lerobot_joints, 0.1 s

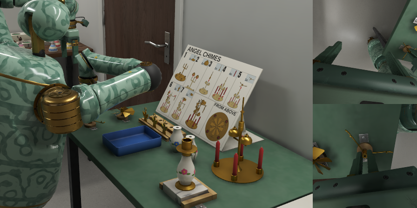R joints 113 -8 -89 104 -119 108 160, 354 107 41, 0 0 -100, -99 -11 0, 13. L joints 27 134 4 121 164 -96 54, 390 366 202, 0 0 -100, 0 -100 0, 110. Torso joints 164. Base. Camera -239 -1266 636, 51 79 -35, 84 -54 1
{"right_j1.pos": 113.4, "right_j2.pos": -7.5, "right_j3.pos": -88.9, "right_j4.pos": 103.9, "right_j5.pos": -118.8, "right_j6.pos": 108.1, "right_j7.pos": 160.5, "right_grip.pos": 12, "left_j1.pos": 27.3, "left_j2.pos": 133.6, "left_j3.pos": 3.5, "left_j4.pos": 121.0, "left_j5.pos": 163.9, "left_j6.pos": -96.4, "left_j7.pos": 53.8, "left_grip.pos": 100, "t1.pos": 164.3, "forward.pos": 0.0, "left.pos": 0.0, "turn_left.pos": 0.0}

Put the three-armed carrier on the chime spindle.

{"right_j1.pos": 114.0, "right_j2.pos": -7.5, "right_j3.pos": -88.3, "right_j4.pos": 103.7, "right_j5.pos": -118.3, "right_j6.pos": 108.5, "right_j7.pos": 160.1, "right_grip.pos": 0, "left_j1.pos": 27.4, "left_j2.pos": 133.6, "left_j3.pos": 3.5, "left_j4.pos": 121.0, "left_j5.pos": 163.9, "left_j6.pos": -96.4, "left_j7.pos": 53.8, "left_grip.pos": 100, "t1.pos": 164.3, "forward.pos": 0.0, "left.pos": -0.1, "turn_left.pos": 0.0}
